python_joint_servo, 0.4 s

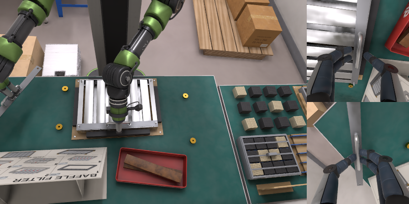R joints 21 -7 92 -40 -90 -82, 355 -403 95, 0 0 -100, 46 89 0, 4, tips 0 -11 145, 12 11 146, -12 10 147. L joints -34 3 77 -29 -49 -132, 473 5 71, 0 -1 -100, 100 2 0, 27, tips 0 23 146, 12 -22 147, -12 -22 147. Torso joints 829. Base. Camera 787 3 877, -44 16 -88, 9 99 14
right.servo_j([0.370, -0.128, 1.605, -0.696, -1.567, -1.424])
right.gripper.move(0.004)
right.move_thumb(0.000, -0.011, 0.145)
right.move_index(0.012, 0.011, 0.146)
right.move_middle(-0.012, 0.010, 0.147)
left.servo_j([-0.590, 0.048, 1.347, -0.503, -0.856, -2.299])
left.gripper.move(0.027)
left.move_thumb(0.000, 0.023, 0.146)
left.move_index(0.012, -0.022, 0.147)
left.move_middle(-0.012, -0.022, 0.147)
torso.move(0.829)
base.move(0.000, 0.000, 0.000)

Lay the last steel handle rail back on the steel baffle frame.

right.servo_j([0.120, -0.303, 1.791, -0.704, -1.479, -1.546])
right.gripper.move(0.000)
right.move_thumb(0.000, -0.001, 0.140)
right.move_index(0.012, 0.003, 0.142)
right.move_middle(-0.012, 0.001, 0.143)
left.servo_j([-0.622, 0.050, 1.453, -0.555, -1.041, -2.172])
left.gripper.move(0.041)
left.move_thumb(0.000, 0.033, 0.146)
left.move_index(0.012, -0.031, 0.147)
left.move_middle(-0.012, -0.032, 0.147)
